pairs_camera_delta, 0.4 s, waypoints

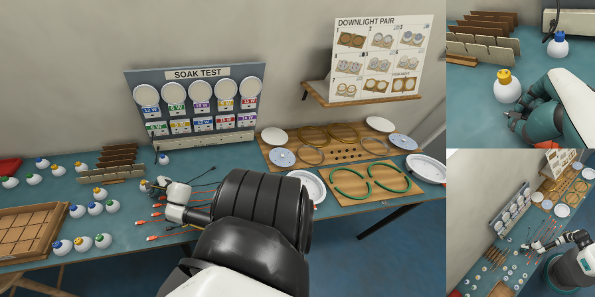R -307 196 796, -64 61 47, -18 -71 68, 2, tips 17 34 125, 16 58 126, 6 45 64, -10 43 57, -22 42 51. Base. Head -69 46. Camera 722, 0 -69 -72

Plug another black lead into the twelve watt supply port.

position x=+0 y=+1 z=+1 rotation rx=-0.1 ry=+0.2 rz=-0.1 grip=+16 thumb thumb_x=-1 thumb_y=-11 thumb_z=+0 index index_x=-1 index_y=+12 index_z=+0 middle middle_x=+0 middle_y=+0 middle_z=+3 ring ring_x=+0 ring_y=-2 ring_z=+3 little little_x=+0 little_y=-1 little_z=+3 | base forward=+0 left=+0 turn_left=+0.0 | head pan=+0.1 tilt=+0.0
